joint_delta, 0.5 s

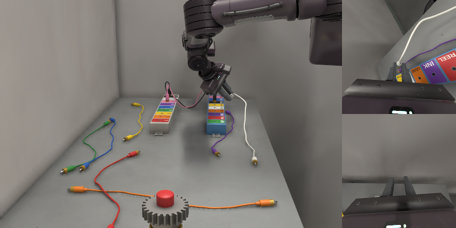R joints 107 21 -135 73 -77 -16 -154, 636 -357 170, 30 -65 -70, -90 -43 1, 27. L joints 82 15 -103 81 -46 30 -41, 426 -122 96, -35 -61 -71, 25 67 -70, 13. Torso joints 790. Base. Camera -12 1230 437, 43 -86 -28, -90 -44 -1

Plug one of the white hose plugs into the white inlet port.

R500500500501500500500500 L477390554271343583818488 B500500500
